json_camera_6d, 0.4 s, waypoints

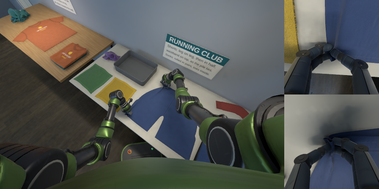R 220 -83 1077, 0 48 88, 80 52 -29, 0, tips 0 -7 141, 12 10 145, -12 9 144. L -125 154 947, 0 48 88, 80 52 -29, 0, tips 0 6 141, 12 -7 144, -12 -7 144. Base. Camera 1720, 0 -48 -88
{"right": {"position": [0.220, -0.083, 1.077], "rotation": [0.598, -0.702, 0.386, 0.801, 0.523, -0.290], "gripper": 0.000, "thumb": [0.000, -0.007, 0.141], "index": [0.012, 0.010, 0.145], "middle": [-0.012, 0.009, 0.144]}, "left": {"position": [-0.125, 0.154, 0.947], "rotation": [0.593, -0.704, 0.390, 0.805, 0.520, -0.286], "gripper": 0.000, "thumb": [0.000, 0.006, 0.141], "index": [0.012, -0.007, 0.144], "middle": [-0.012, -0.007, 0.144]}, "base": [0.000, 0.000, 0.000]}

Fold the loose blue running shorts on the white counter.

{"right": {"position": [0.222, -0.086, 1.069], "rotation": [0.598, -0.700, 0.390, 0.801, 0.532, -0.274], "gripper": 0.000, "thumb": [0.000, 0.014, 0.129], "index": [0.012, -0.011, 0.135], "middle": [-0.012, -0.010, 0.134]}, "left": {"position": [-0.123, 0.147, 0.933], "rotation": [0.587, -0.715, 0.380, 0.810, 0.524, -0.264], "gripper": 0.000, "thumb": [0.000, -0.016, 0.127], "index": [0.012, 0.012, 0.134], "middle": [-0.012, 0.012, 0.134]}, "base": [0.000, 0.000, 0.000]}
